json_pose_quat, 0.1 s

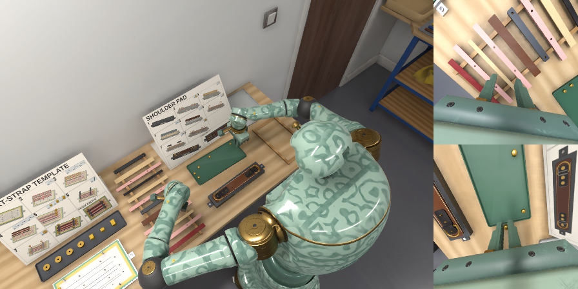R 507 -75 70, 1 0 -100, 100 -6 1, 11. L 399 352 98, 14 11 -98, 57 -82 -1, 38. Base. Camera -77 474 1277, 44 -32 -84, -62 -78 -3
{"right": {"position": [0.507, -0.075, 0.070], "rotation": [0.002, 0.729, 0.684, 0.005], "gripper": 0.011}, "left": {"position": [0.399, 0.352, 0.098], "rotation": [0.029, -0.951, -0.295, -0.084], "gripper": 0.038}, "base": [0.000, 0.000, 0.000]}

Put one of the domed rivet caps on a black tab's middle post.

{"right": {"position": [0.459, -0.060, 0.076], "rotation": [-0.003, 0.723, 0.691, 0.001], "gripper": 0.006}}
